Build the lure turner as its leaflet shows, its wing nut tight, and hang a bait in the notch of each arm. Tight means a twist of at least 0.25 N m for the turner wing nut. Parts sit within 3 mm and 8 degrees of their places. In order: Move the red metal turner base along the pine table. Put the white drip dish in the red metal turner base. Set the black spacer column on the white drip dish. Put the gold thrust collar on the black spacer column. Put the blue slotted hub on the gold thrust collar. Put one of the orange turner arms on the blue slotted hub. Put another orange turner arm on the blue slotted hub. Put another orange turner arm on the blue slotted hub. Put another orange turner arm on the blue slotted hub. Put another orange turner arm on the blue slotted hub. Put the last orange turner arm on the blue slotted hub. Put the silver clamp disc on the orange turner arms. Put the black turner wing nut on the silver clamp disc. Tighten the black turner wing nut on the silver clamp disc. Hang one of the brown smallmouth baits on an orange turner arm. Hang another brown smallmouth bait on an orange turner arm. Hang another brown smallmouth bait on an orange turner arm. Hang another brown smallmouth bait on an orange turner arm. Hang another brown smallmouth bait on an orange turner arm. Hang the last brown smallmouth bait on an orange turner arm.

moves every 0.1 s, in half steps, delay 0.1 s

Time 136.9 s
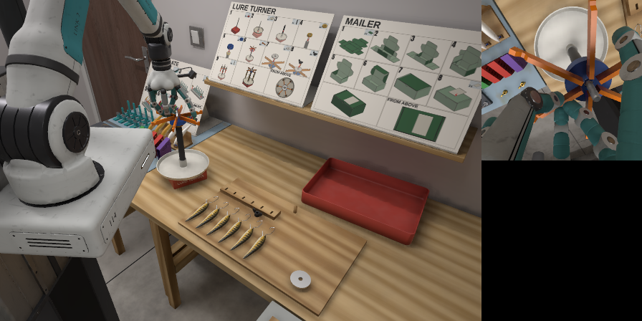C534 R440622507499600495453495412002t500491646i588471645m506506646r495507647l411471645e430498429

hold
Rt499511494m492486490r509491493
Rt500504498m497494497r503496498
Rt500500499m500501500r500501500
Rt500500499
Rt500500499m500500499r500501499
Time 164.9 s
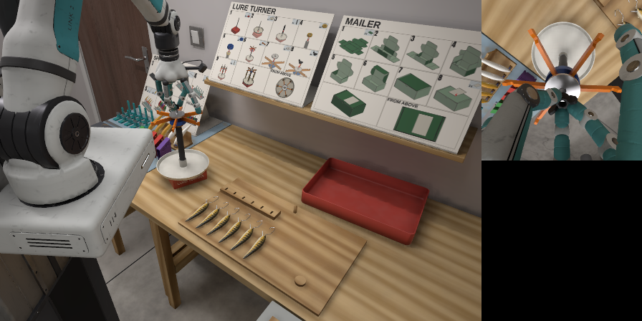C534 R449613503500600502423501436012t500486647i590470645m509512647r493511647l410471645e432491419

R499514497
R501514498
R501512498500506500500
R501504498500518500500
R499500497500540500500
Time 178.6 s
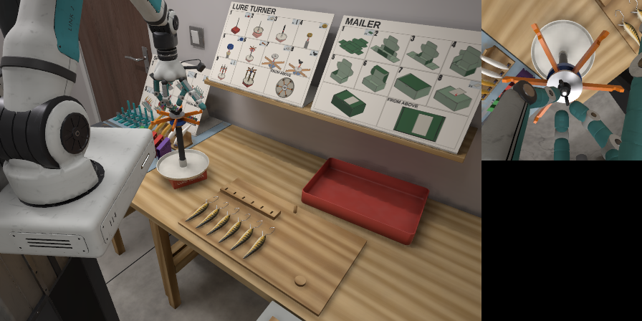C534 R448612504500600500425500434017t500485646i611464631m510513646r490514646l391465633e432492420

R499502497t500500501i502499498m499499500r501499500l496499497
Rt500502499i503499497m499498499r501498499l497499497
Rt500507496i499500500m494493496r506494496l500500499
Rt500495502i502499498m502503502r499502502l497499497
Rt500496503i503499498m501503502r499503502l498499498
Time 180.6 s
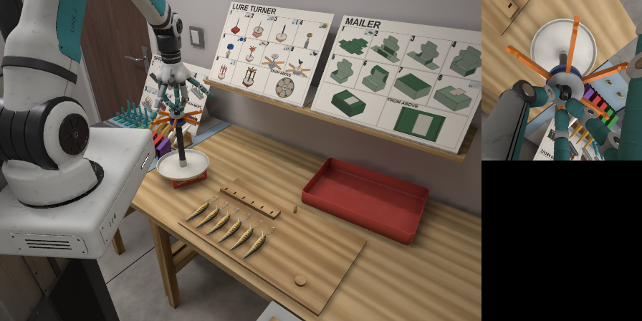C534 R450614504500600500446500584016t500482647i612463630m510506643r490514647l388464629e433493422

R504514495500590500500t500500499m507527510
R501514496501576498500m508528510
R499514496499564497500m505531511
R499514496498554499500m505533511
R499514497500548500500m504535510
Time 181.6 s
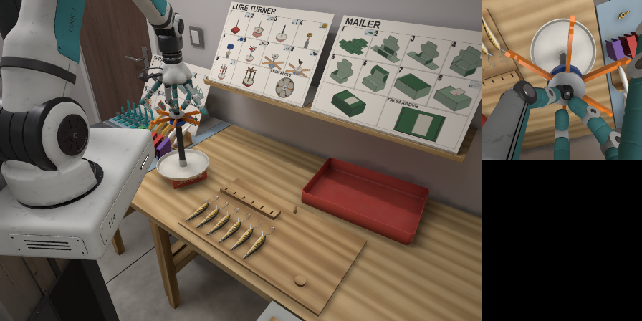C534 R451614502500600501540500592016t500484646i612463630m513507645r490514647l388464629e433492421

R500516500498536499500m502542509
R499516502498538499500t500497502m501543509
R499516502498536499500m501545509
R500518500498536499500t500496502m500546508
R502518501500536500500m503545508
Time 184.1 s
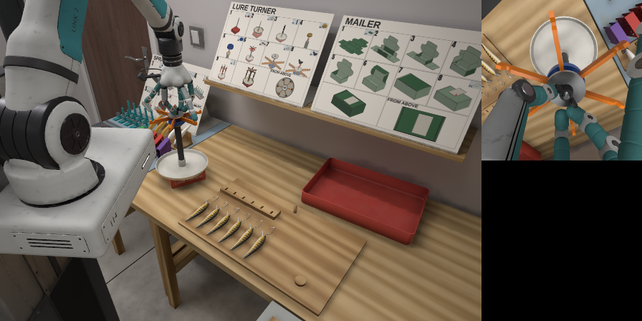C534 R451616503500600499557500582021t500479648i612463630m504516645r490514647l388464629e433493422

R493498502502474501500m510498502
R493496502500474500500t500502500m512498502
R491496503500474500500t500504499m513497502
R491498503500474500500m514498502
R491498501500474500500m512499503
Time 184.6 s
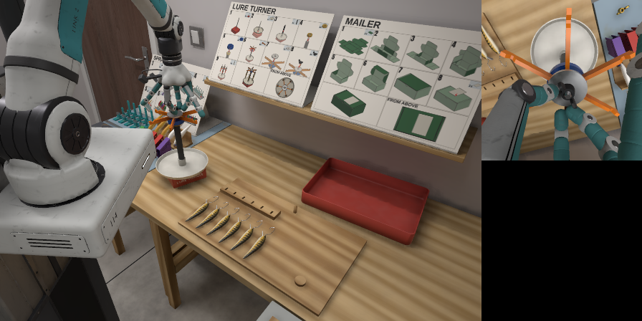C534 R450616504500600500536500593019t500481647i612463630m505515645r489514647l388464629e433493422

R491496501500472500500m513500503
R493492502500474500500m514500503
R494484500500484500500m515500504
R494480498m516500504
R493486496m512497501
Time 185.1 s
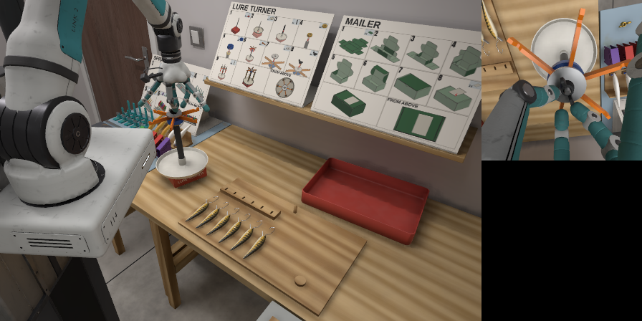C534 R450613505500600500520500598023t500482647i612463630m518515649r490514647l388464629e432493422

Rm497499499
Rm491500498
Rm491500499
Rt500502500i501500499m494499499r501498500
R501498496t500503499m497499499r502498499
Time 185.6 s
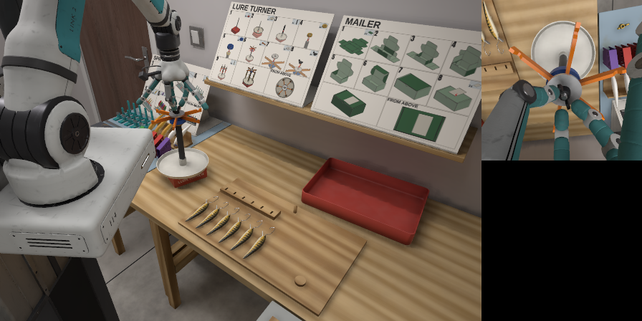C534 R449613504500600500520500598019t500482647i612463630m512514647r490514647l388464629e432492421

Rt500508496i499500501m495495496r505494496l503501503
Rt500502499i501500499m498499499r501498499l500499500
Rt500505498i500500499m497496498r503496498l502500502
Rt500507497i497501503m496494497r504494497l506502505
Rt500508495i494502505m495493496r505493496l506502505
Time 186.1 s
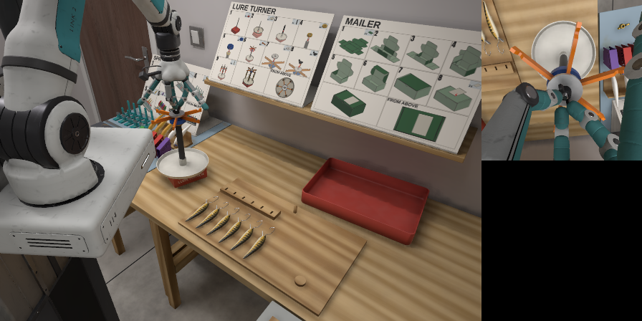C534 R449613504500600500520500598005t500490644i609465633m508510644r494508644l390464632e432492421

Rt500494503i504499496m501503502r497504502l497499497
Ri505498495m502505503
Rt500491504i506498494m503506503r496508503
R501504498t500495501m502504501
R501510498
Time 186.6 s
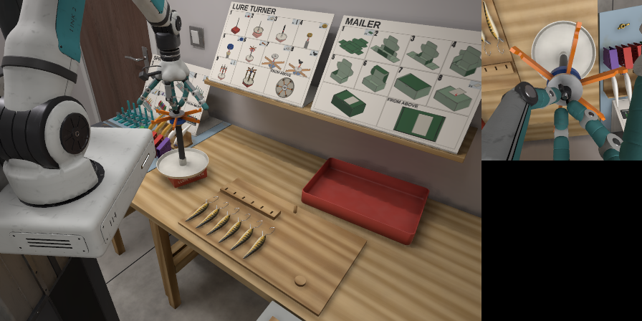C534 R449613504500600500520500598017t500483646i612464630m510513646r490513646l388463629e432493421

R501514498
R499514497500502500500m501501500
R501510496502512501500
R502506494502526501500
R502502494500532500500
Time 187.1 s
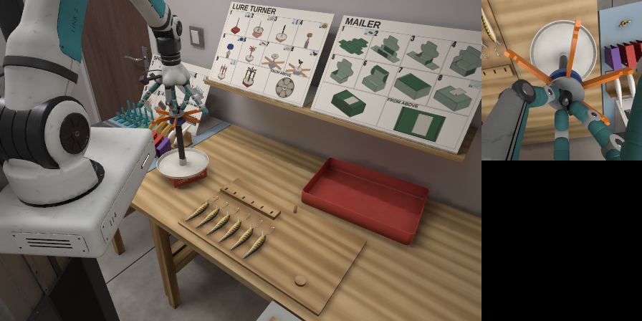C534 R450616504500600500529500596020t500482646i612463629m512514647r490514647l387463629e433493423

R501500496500532500500t500500501m498500500
R499500496500532500500
R499500496500534500500m495500500
R497502495500534500500
R497502497500534500500m492499499
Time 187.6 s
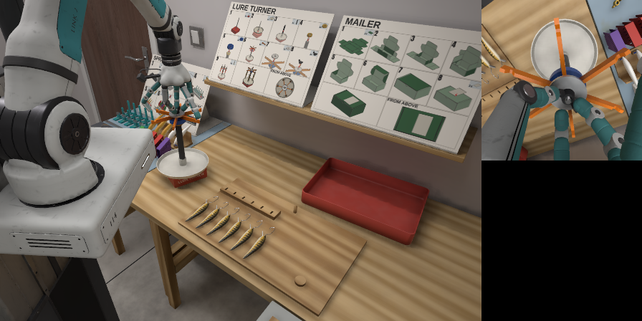C534 R450616503500600500556500583022t500483647i612463629m518514648r490514647l387463629e433493422

R497502497500534500500m490499498
R497504497500536500500t500498501m488499497
R495504496500536500500m485500497
R494502498500536500500t500497501m482500496
R494502498500536500500m480500496
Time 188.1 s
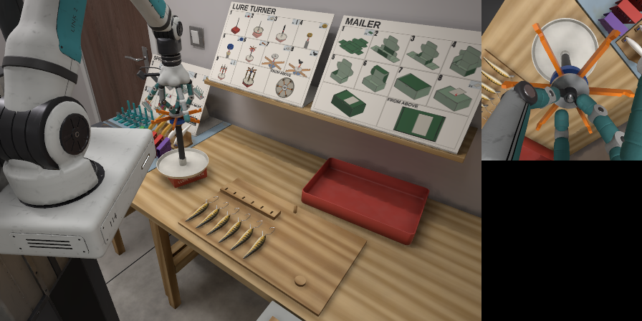C534 R450616502500600500578500563023t500484646i612463629m523512648r490514647l387463629e433493422

R494502498500534500500m479500495
R496502499500528500500t500497501m477500494
R496502499500522500500t500496501m475501494
R498502499500514500500m474501493
R498502499m472501493
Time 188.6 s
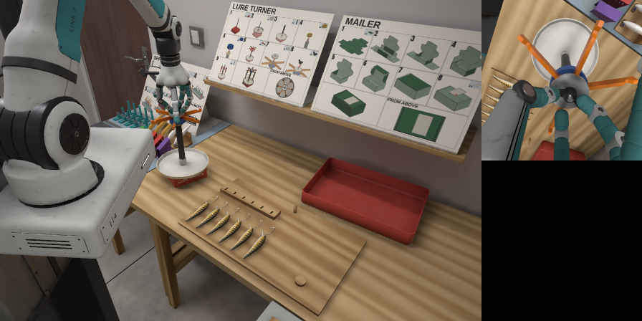C534 R450616502500600500589500546024t500483646i612463629m522512648r490514647l387463629e433493422

R498502499t500496502m471501492
Rm470501491
R498502499500500500500t500494502m470502491r499502500
R499502504500478500500t500489502m471506491r497505500
R502502507500454500500t500484502m472510491r495508500
R503502509500442500500t500480501m476514491r493509500
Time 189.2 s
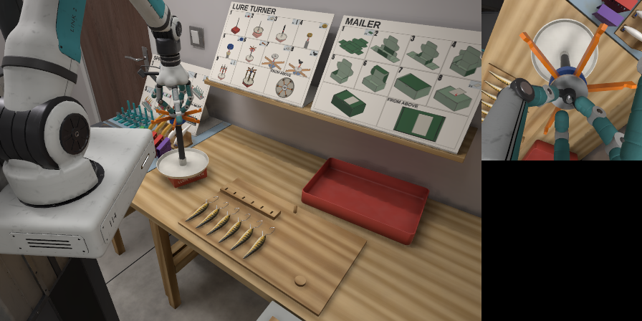C534 R449616503500600500579500562028t500475647i612463629m513515645r487518647l387463629e433493422

R506500506500442500500t500482500m483519492r493509500
R508494502500448500500t500496499m492519495r495507500
R504488499500458500500t500503499m500512499
R500468500500474500500m516501507
R501450496t500503500m518496508
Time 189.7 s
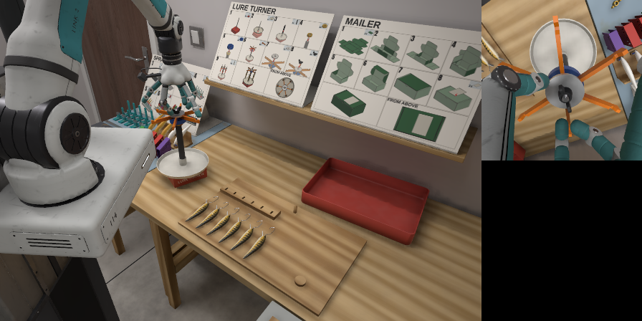C534 R450614505500600500546500589053t500465646i612463629m502535640r480527646l387463629e433493422

R515456478497500501500m515495506
R531478455497504503500m508496502
R551506430494504505500m505497501
R565524411492506506500
R572538403489506507500
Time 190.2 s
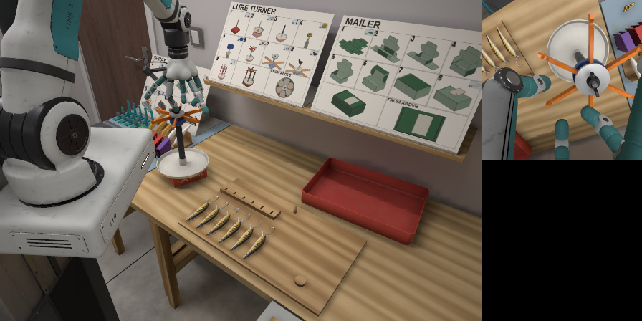C534 R460611491497600496548505588052t500466647i612463629m519528646r480528647l387463629e436489414

R572548401487506509500
R572554403487506509500
R569558406487506507500
R568562410486506506500
R568566410485506508500
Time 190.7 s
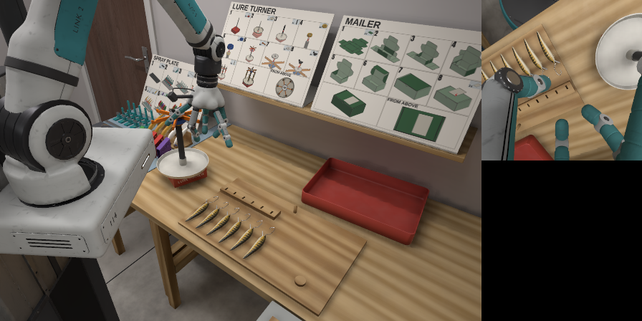C534 R479626465488598485552519583052t500466647i612463629m520528647r480528647l387463629e448491413

R567568412485506508500
R566570414485506508500
R566572416485506508500
R564574415485506508500
R564572413486504506500
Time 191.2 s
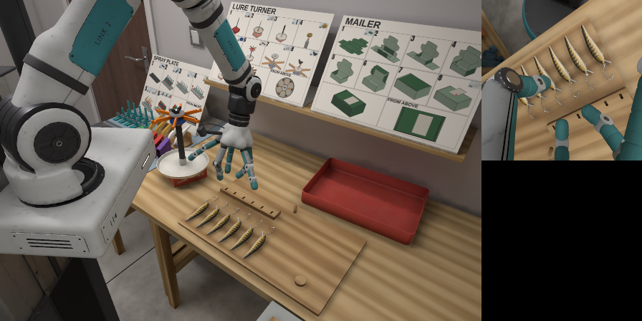C534 R497645441477594473554535577052t500466647i612463629m520528647r480528647l387463629e468504416

R566572414486504506500
R566570416486504506500
R562566421486504506500
R550554432488504505500
R537540449491502501500
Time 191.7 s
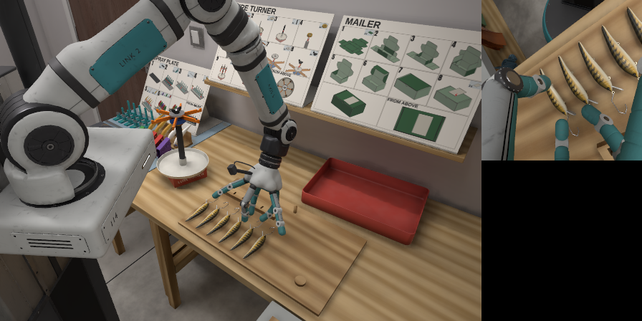C534 R513664419469588463554548569052t500466647i612463629m520528647r480528647l387463629e487522413

R519520472
R507504492498500499500
hold
R498498499
hold
hold
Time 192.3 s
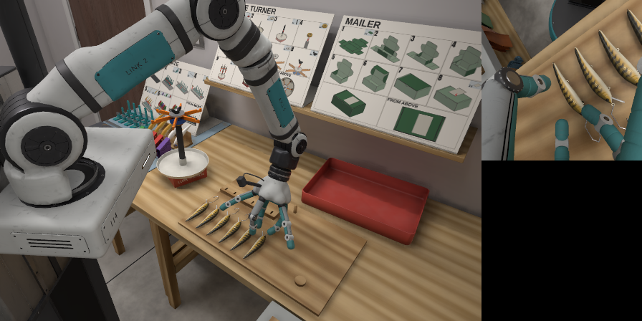C534 R516666416469587461554550568052t500466647i612463629m520528647r480528647l387463629e490525412

hold
R496498499
hold
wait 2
R492520491
R488540484
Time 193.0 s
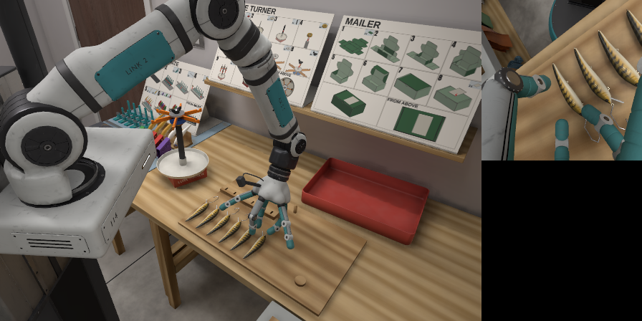C534 R515668416469587461554550568052t500466647i612463629m520528647r480528647l387463629e490526413

R490546486
R494538494
R497522497
hold
hold
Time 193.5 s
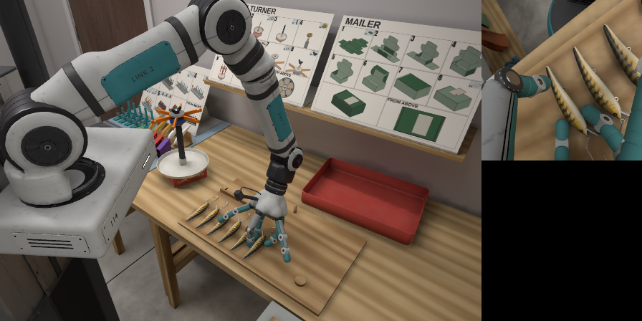C534 R514676414469587461554550568052t500466647i612463629m520528647r480528646l387463629e493532413

hold
R500502500t500503500m498497500r502497500
R501504503t500507500m496494500r504494500
R501504504t500510500m494492500r506492500
R501502503t500511500m494492500r506492500
R501502503t500511500m493491500r500501500
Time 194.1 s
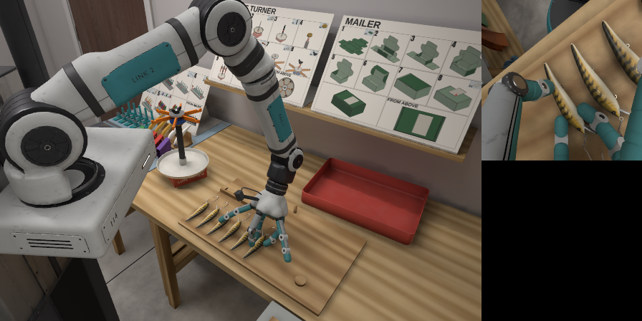C534 R515677415469587461554550568034t500476647i612463629m516520647r484520647l387463629e493533414

R501502503t500502499m498499499r502499499
R501502503t500504498i499500502m495497498r506496498l503501503
R501502503t500503497i496501503m495497497r507495498l506502505
Ri494502505l506502505
R498496499t500502499i494502505l506502505
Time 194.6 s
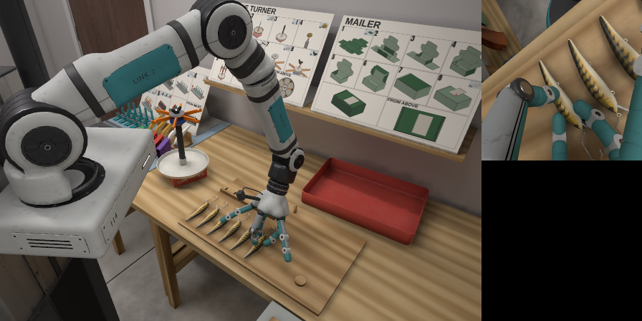C534 R515678416469587461554550568024t500483644i609464632m515515646r484515646l392465633e493534414

R499480497i494502505l506502505
R498460499i494502504l506502505
R493444502501502498500i494502504l506502504
R485434508501506498500i494502504l505502504
R465424525503512497500l504502503
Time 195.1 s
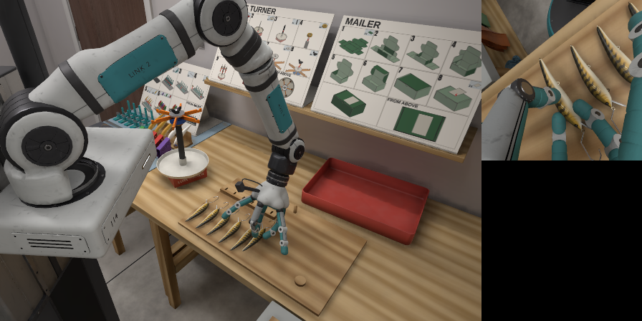C534 R514667417469587462556549567023t500484644i600467638m515515646r484515646l400467640e489525413

R447416544506518495500i496501503l503501502
R434414557506520495500i496502503l500500499
R427418566506522495500i496502503l499500499
R426424571506524495500i496501502l501500500
R427426574506524495500l504501502
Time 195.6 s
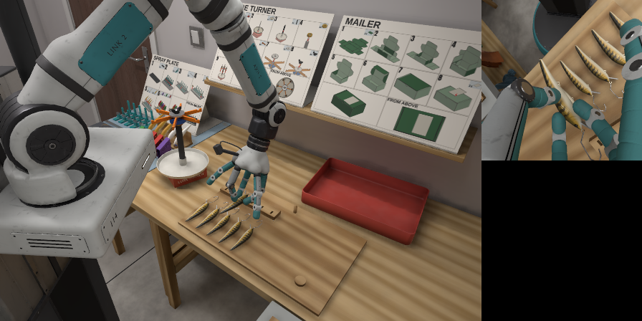C534 R498646433468591472570542557023t500484644i594470643m515515646r484515646l402468641e473505413

R430428577505522497500
R431430581505522497500
R432430584505522497500
R432432584503522497500
R434434586503522497500
